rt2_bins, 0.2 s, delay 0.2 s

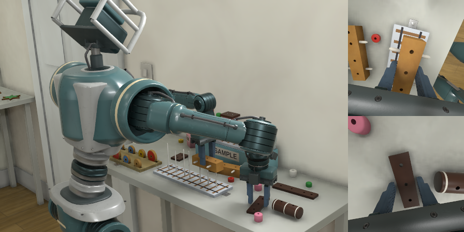R 409 -296 19, 0 1 -100, 40 -92 -1, 43. L 382 -76 108, 0 -1 -100, -100 -10 0, 36. Base. Camera -650 -1330 762, 56 78 -29, 80 -60 -6

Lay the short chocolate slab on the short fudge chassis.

0 128 128 128 128 128 128 170 128 128 113 128 128 128 174 128 128 128
